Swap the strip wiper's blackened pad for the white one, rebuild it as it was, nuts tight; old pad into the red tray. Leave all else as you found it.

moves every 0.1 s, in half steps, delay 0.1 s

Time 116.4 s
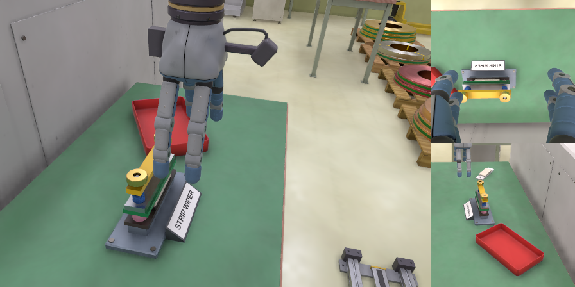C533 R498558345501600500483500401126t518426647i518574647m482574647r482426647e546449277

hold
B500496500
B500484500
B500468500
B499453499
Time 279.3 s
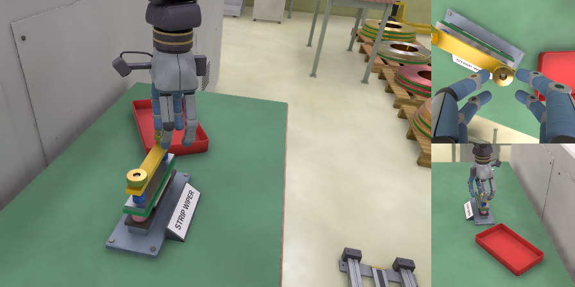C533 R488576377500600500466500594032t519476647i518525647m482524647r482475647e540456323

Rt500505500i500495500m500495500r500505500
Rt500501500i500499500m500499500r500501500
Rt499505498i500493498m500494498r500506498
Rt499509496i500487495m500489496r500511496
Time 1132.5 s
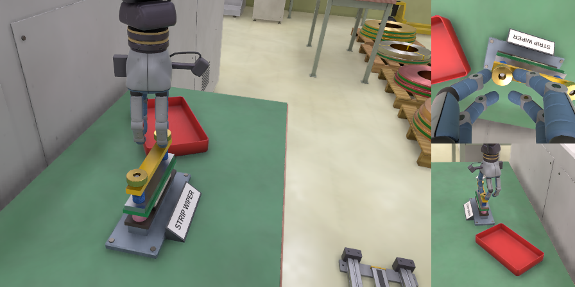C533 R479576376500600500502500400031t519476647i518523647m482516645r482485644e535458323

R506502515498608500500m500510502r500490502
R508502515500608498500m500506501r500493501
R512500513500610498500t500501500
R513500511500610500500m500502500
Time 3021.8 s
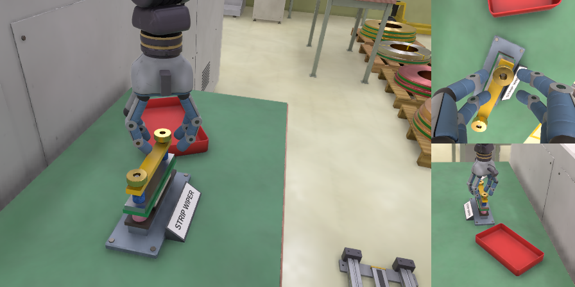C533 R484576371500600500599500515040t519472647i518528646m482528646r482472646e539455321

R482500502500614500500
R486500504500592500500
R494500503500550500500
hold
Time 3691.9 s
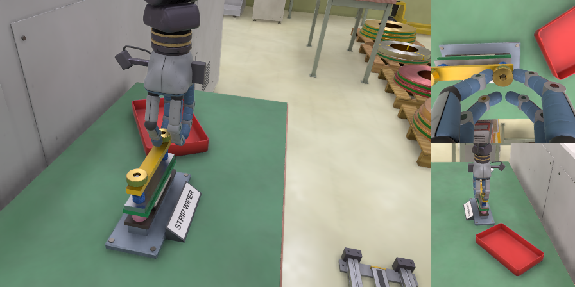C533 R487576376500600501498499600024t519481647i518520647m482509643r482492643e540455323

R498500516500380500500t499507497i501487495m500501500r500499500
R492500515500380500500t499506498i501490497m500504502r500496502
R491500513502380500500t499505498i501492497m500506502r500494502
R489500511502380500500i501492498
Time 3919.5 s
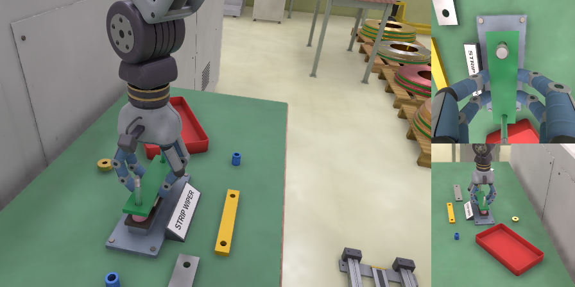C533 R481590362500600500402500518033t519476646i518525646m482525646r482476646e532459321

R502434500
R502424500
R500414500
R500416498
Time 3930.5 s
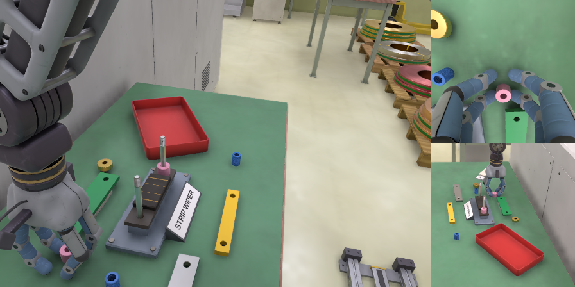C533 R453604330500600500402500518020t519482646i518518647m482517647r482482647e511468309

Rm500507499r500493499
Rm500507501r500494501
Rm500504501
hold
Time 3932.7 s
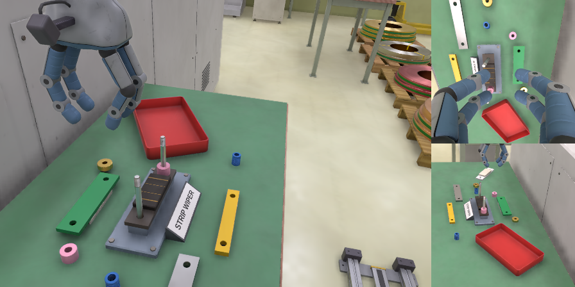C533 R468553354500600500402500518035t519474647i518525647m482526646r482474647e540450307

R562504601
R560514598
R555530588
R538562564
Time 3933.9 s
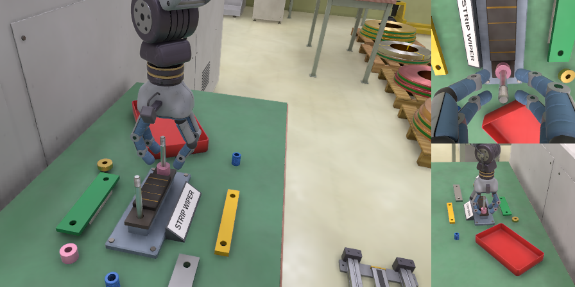C533 R484592380500600500402500518035t519474647i518525647m482526646r482474647e532464332

hold
hold
hold
Rt500503500i500496500m500498501r500504500
Rt500507500i500495500m500494501r500507500
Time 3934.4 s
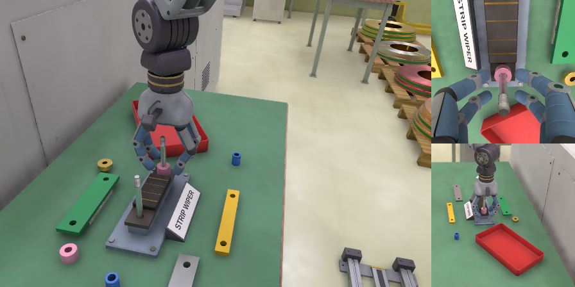C533 R484594380500600500402500518034t519475646i518525647m482525646r482475647e531464332

Rt500510500i500495500m500491500
Rt500505500i500495500m500494500r500505500
Rt500505500i500495500m500494500r500505500
Rt500501500i500497500m500499500r500502500
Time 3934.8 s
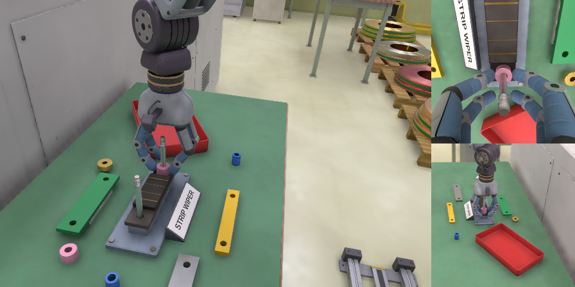C533 R484594380500600500402500518022t519482647i518520647m482518647r482481647e531464332

Rt500506498i500493497m500493497r500507497
Rt500510496i500486495m500487495r500512495
Rt500514494i500481492m500483493r500516493
Ri500482493m500488495
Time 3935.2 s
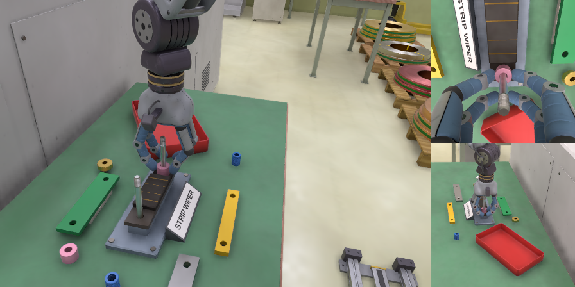C533 R484594380500600500402500518019t519483646i518519646m482507643r482492643e531464332

Rt500514495i500481493m500492497r500508497
hold
hold
R500480500
R500460500t500512495i500483494m500495498r500505498
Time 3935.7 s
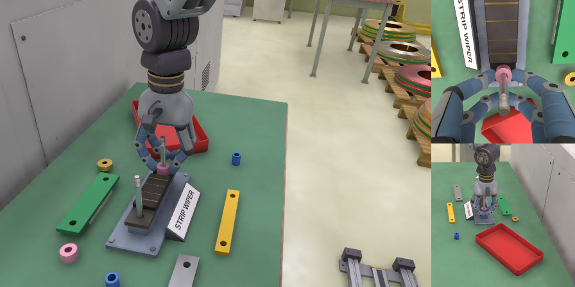C533 R484594380500600500402500518019t519484647i518519646m482505643r482493643e532464332

R500438500t500511496i500484495m500497499r500504499
R500428500t500510496i500485495m500498499r500503499
R500418500i500486495r500502499
R500418500t500509497i500487496m500499500r500501500
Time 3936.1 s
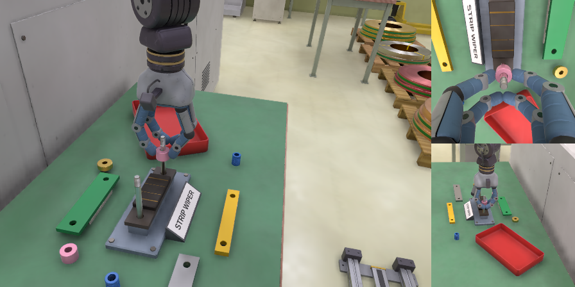C533 R484581380500600500402500518019t519484647i518519647m482506643r482493643e537458327

R502418498t500508497i500488496m500500499
R508424501m500500499r500501500
R539444510i500489496m500501500r500499500
R575466519t500507497
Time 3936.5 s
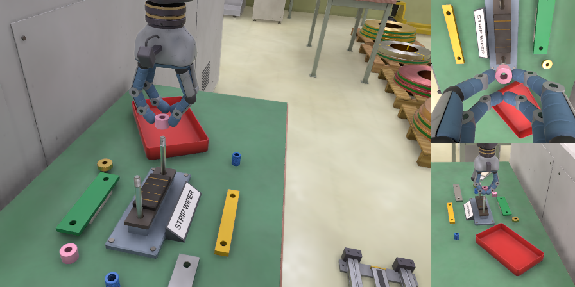C533 R486565381500600500402500518019t519484647i518519647m482507643r482493643e543453321

R600486525t500508497i500488496m500499500r500501499
R606504526t500509497i500487495m500497499r500502499
R595534523t500511496i500485494m500496498r500504498
R575564519m500496498r500504498
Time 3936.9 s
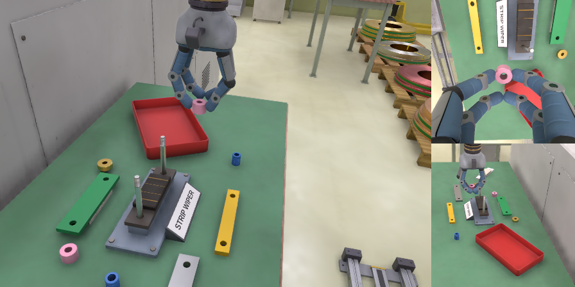C533 R505563385500600500402500518019t519483647i518519647m482507643r482492643e553450321

R542590511i500485495
R517602506m500497499r500503499
R502610502
R500608502
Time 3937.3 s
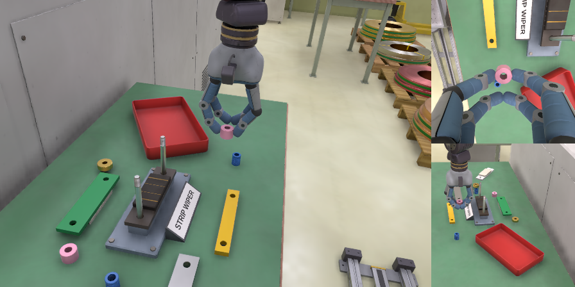C533 R513581387500600500402500518019t519484647i518519647m482506643r482493643e549455330

R500598500502502500500
R500582500
R500558500
R498534500t500510496i500486495m500498499r500502499
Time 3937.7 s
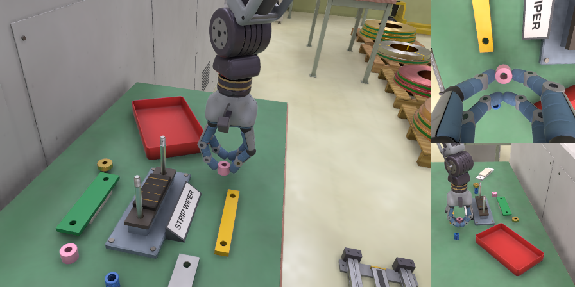C533 R513600387500600500402500518019t519484647i518519647m482506643r482493643e543463339

R498514500
R500504500t500509497
hold
Rt500510496
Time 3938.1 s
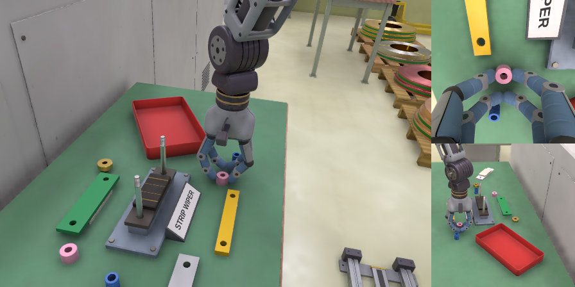C533 R513603387500600500402500518019t519484647i518519647m482506643r482493643e543464340

Rt500508497i500490496
Rt500503499i500496499m500499500r500501500
Rt500499500i500501500m500501500r500499500
hold
Rt500499500m500501500r500499500
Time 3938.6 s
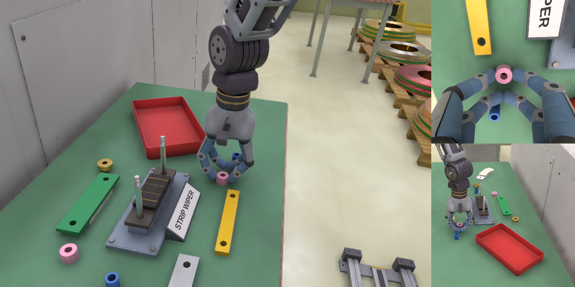C533 R513603387500600500402500519021t519483647i518520647m482507643r482492643e543464340

Rt500499500i500501500m500501500r500499500
Rt500497500i500503500m500503500r500497500
Rt500493500i500507500m500511502r500490502
Rt500493500m500515503r500486503
Ri500504500m500514503r500487503
Ri500501500m500509502r500491502
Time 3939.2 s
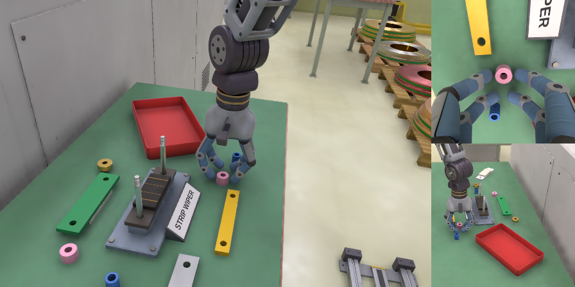C533 R513603387500600500402500519036t519475647i518527647m482518645r482482645e543464340

Ri500499500m500505501r500495501
hold
hold
R500482500t500497500i500502500m500504500r500496500
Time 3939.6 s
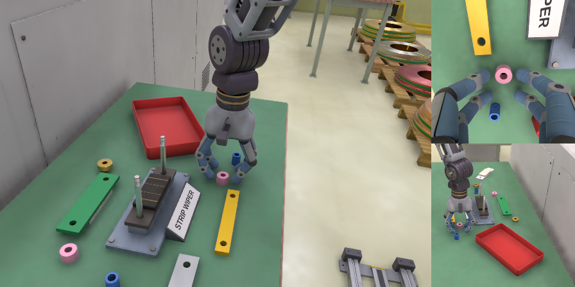C533 R513603387500600500402500519036t519474647i518526647m482525646r482475647e543464340

R500458500t500494500i500506500m500507500r500493500
R500424500t500493500i500507500m500508500r500492500
R500400500
R500384498
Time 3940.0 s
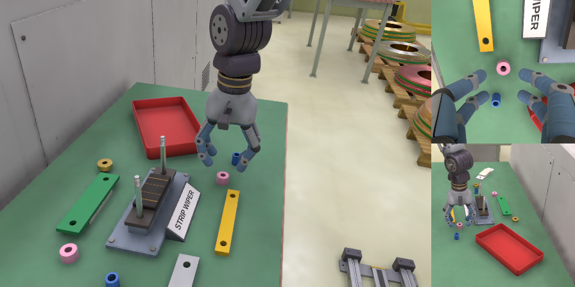C533 R513593388500600501402500519048t519468647i518532647m482531646r482469647e545460336

R500384498
R500384498
R498386496498498500500
R480394482
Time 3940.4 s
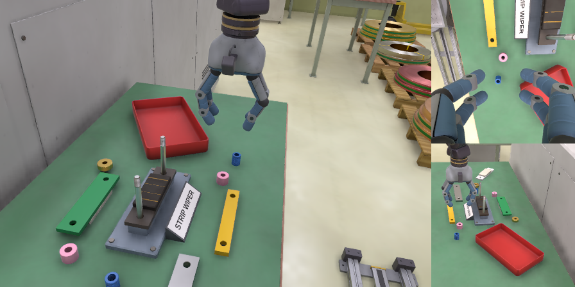C533 R513566387500600501402500518051t519467647i518533647m482533646r482467647e555450321

R458412465
R433446445
R418476435
R409498428
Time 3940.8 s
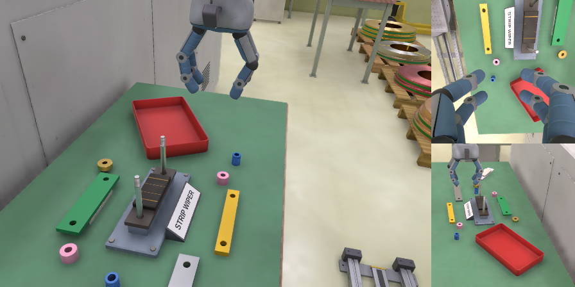C533 R503554379500600501402500518051t519467647i518533647m482533646r482467647e556447314

R409504428
R415524431
R427546442
R451576463
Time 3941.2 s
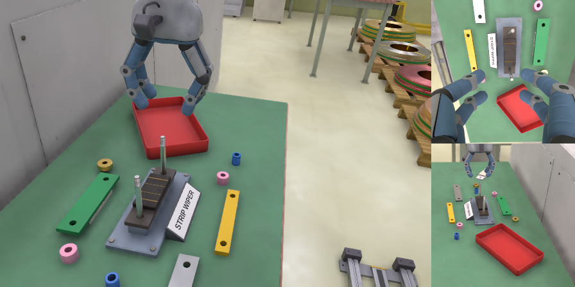C533 R484558364500600501402500518051t519467647i518533647m482533646r482467647e547449311

R478596482
R494608497
R498610500
R500608502
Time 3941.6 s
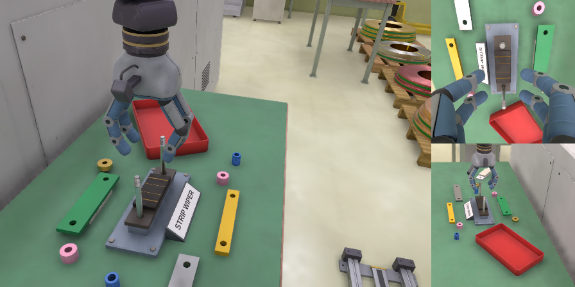C533 R481579362500600500402500518051t519467647i518533647m482533646r482467647e537454317

R502600502
R500578502
R500552500
R500524500
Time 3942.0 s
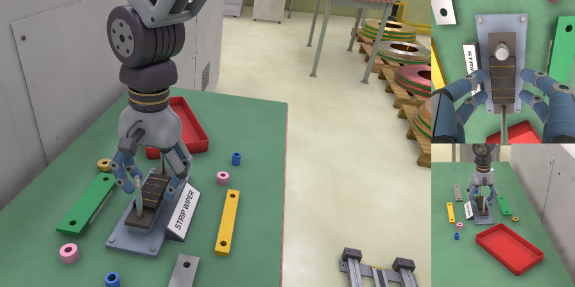C533 R481595362500600500402500518051t519467647i518533647m482533646r482467647e529461323

R500508500
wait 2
Rt500504500i500496500m500497500r500503500
Rt500508500i500493500m500493500r500507500
Rt500511500i500489500m500490500r500510500
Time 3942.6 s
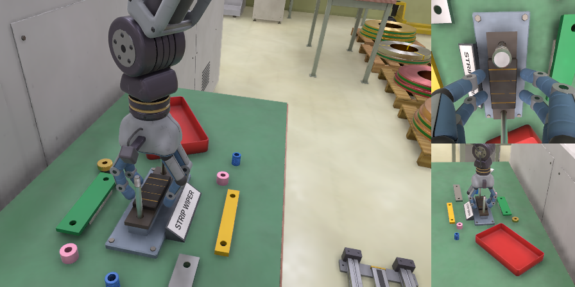C533 R481596362500600500402500518045t519470647i518531647m482531646r482469647e529461324

Rt500506500i500494500m500490500r500510500
Ri500498500m500495500r500505500
Rt500506498i500492497m500494498r500506498
Rt500515495i500479493m500481494r500519494
Rt500523490i500468486m500470487r500530487
Rt500525490i500466485m500467486r500532486
Rt500524490
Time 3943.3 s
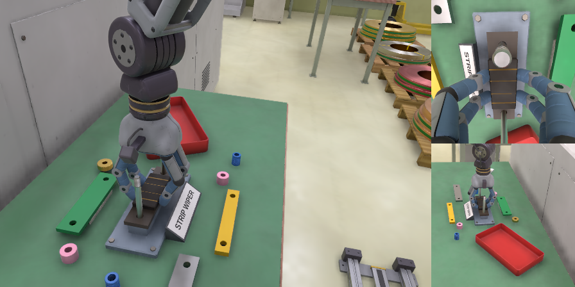C533 R481596362500600500402500518033t519476646i518525646m482525646r482476646e529461324

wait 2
R500480500
R500458500
R500434500
R502424500
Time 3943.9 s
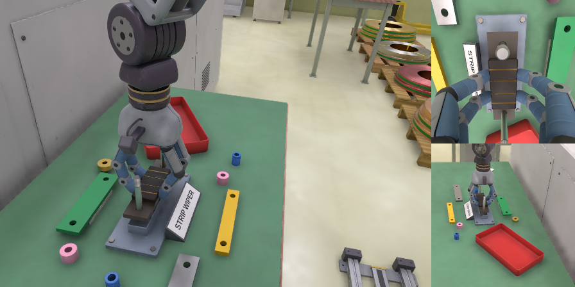C533 R481589362500600500402499518033t519476646i518525646m482525646r482476646e533458321

R502414500
R500416500
R500416500
R500418502
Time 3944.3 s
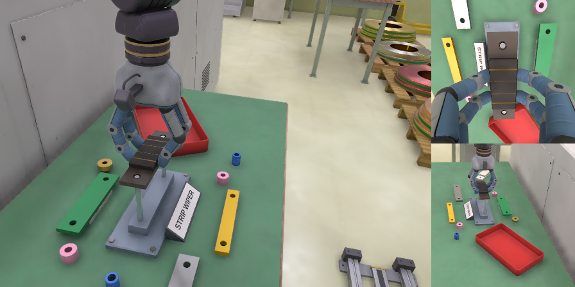C533 R481572362499600500402499518033t519476646i518525646m482525646r482476646e540452314

R499424524500494500500
R498438551500488500500
R498462585500482500500
R496486607500476500500
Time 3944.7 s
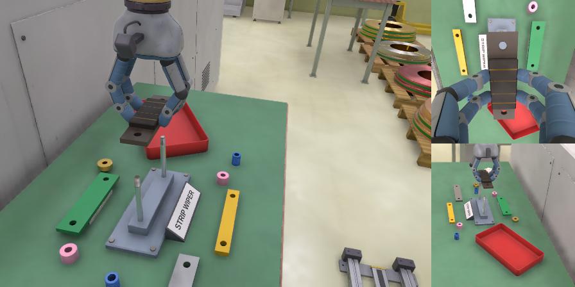C533 R481559371499600500401499511033t519476646i518525646m482525646r482476646e543451315

R496500619500472498500
R494500620500472500500
R494500620502474500500
R496500621502474500500
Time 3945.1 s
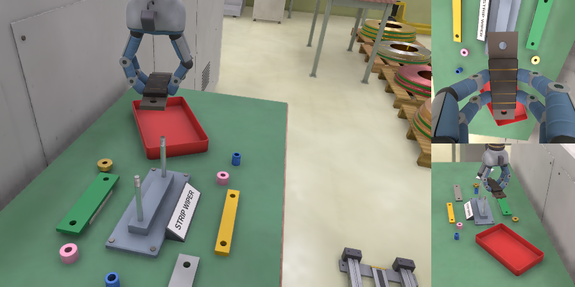C533 R480559396500600500400500492033t519476646i518525646m482525646r482476646e538460330

R496500619502472500500
R496502619502472502500
R495512613502474502500
R496530605502476500500
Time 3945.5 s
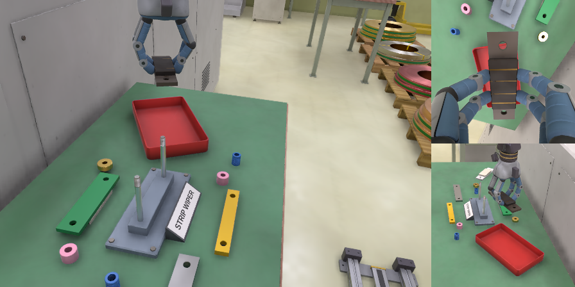C533 R479559417500600500403500475033t519476646i518525646m482525646r482476646e534469342

R496564573500484500500
R497592541500492500500
R498608514
R498608504
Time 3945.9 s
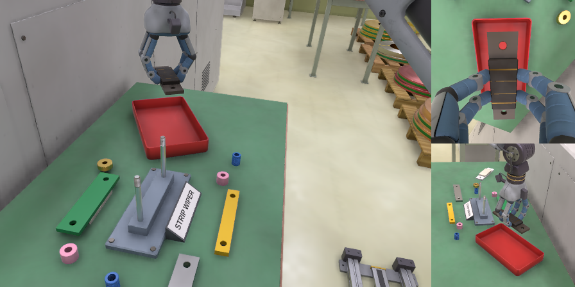C533 R478576430500600499406500465033t519476646i518525646m482525646r482476646e529485356

R500586500
R500560500
R500530500
R500512500
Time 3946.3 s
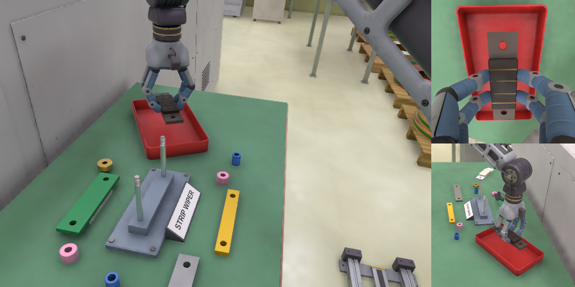C533 R478590430500600499406500465033t519476646i518525646m482525646r482476646e527490359

hold
hold
R500516500
R500534500
R500552500
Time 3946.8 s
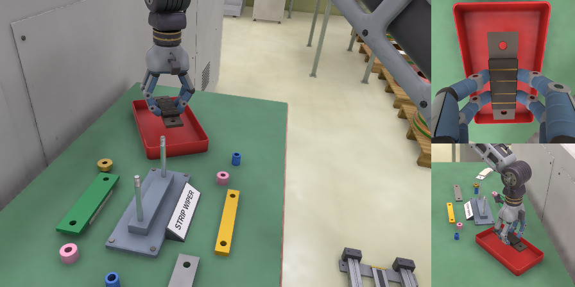C533 R478593430500600500406500465033t519476646i518525646m482525646r482476646e527491359

R500554500
R500546500
R500530500
R500514500
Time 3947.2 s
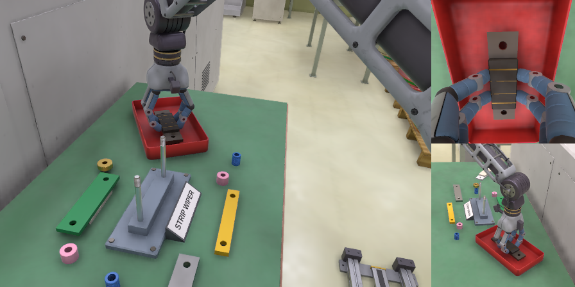C533 R478602430500600500406500465033t519476646i518525646m482525646r482476646e526496361

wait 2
R500500500t500517494i500474491m500475490r500524491
Rt500506499i500491498m500491498r500509498
Rt500499500i500500501m500500501r500500501
Ri500501500m500501500r500499500
hold
Rt500500499i500500499m500500499r500500499
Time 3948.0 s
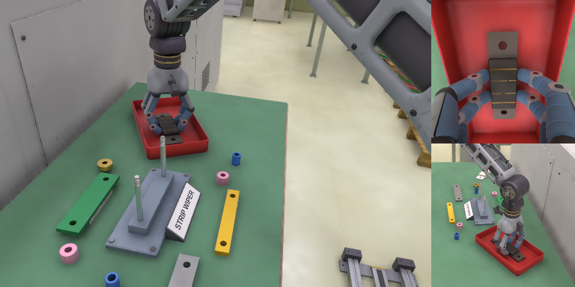C533 R478603430500600500406500465038t519474647i518528647m482527647r482474647e525496361

Rt500498499i500502499m500502499r500498499
Rt500493500i500506500m500507500r500493500
Rt500492500i500507500m500507500r500492500
Rt500495500i500504500m500504500r500495500
Rt500498500m500501500r500498500
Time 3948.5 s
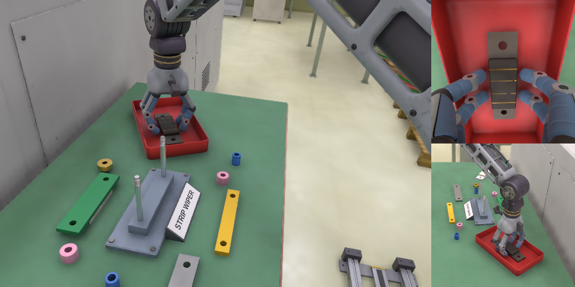C533 R478603430500600500406500465050t519467646i518533647m482533646r482468646e525496361

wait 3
R500482500
R500460498
R499428492
R496414480500504500500
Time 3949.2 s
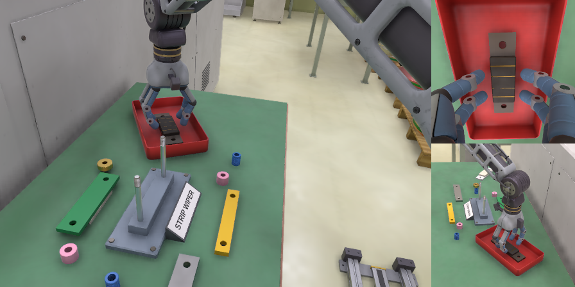C533 R478596430500600500406500465051t519466646i518533646m482533646r482467646e527492359

R490422449500512500500
R482452417500518500500
R478478396500522500500
R477492390500524500500
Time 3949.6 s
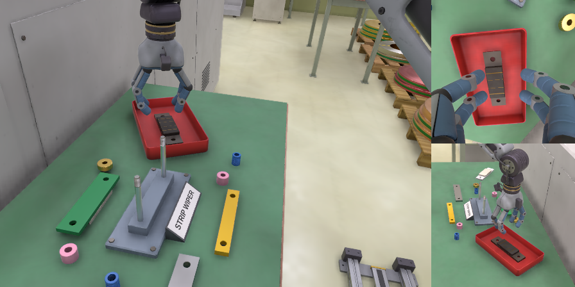C533 R475584415499600501403500476051t519466646i518533646m482533646r482467646e528479348

R477500388498524498500
R475500388498524498500
R475502390498524500500
R477500390500524500500
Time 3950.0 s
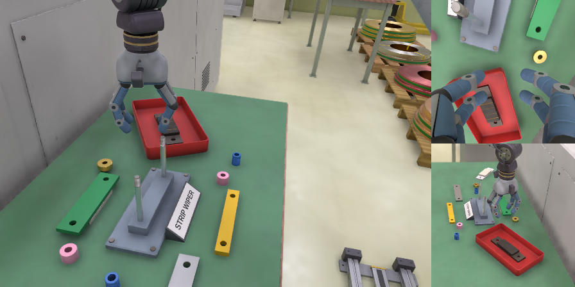C533 R470584393500600501400500493051t519466646i518533646m482533646r482467646e526470336

R477500390498524500500
R475500388498524500500
R475500388498524500500
R477500388500524500500
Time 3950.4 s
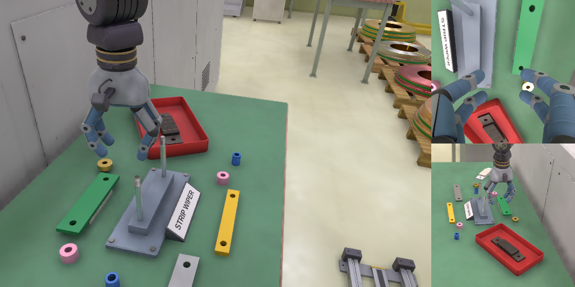C533 R465584370500600501400500510051t519466646i518533646m482533646r482467646e525464324

R477500388498524500500
R477500388498524500500
R477502388498524500500
R477500388500524500500
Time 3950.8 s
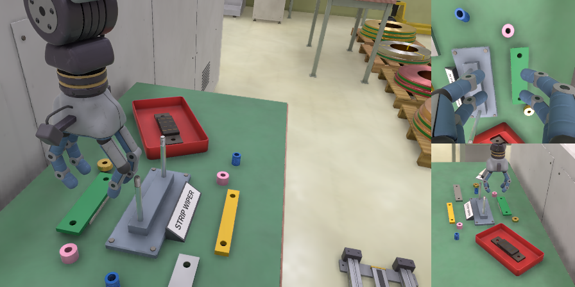C533 R461584347500600501404499526051t519466646i518533646m482533646r482467646e524460313

R475502390498524500500
R475500388498524500500
R477500388498524500500
R477500388498524500500
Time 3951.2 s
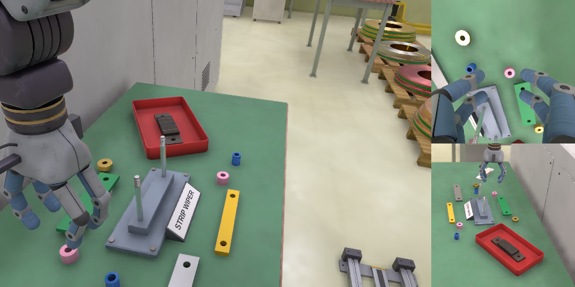C533 R456584327500600501409499541051t519466646i518533646m482533646r482467646e523458305

R477500390498524500500
R477500388500524500500
R477500388500524500500
R475500388498524500500
